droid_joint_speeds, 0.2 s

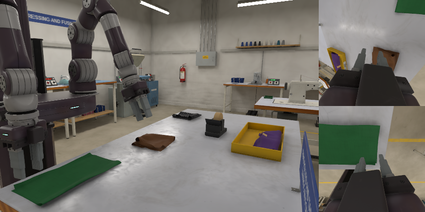R joints 4 6 46 106 -1 21 -19, 353 -211 928, -1 0 -100, 27 -96 0, 42. L joints -3 0 35 119 -52 2 -34, 425 174 1004, 42 1 -91, -91 -1 -42, 36. Torso joints 744. Base. Camera 931 -455 1195, -56 81 -19, 82 57 0

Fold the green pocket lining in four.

[0.01, 0.12, -0.04, -0.13, 0.01, 0.06, 0.52, 0.56, 0.00, 0.00, 0.00, 0.00, 0.00, 0.00, 0.00, 0.62, 0.000, 0.000, 0.000, 0.00]
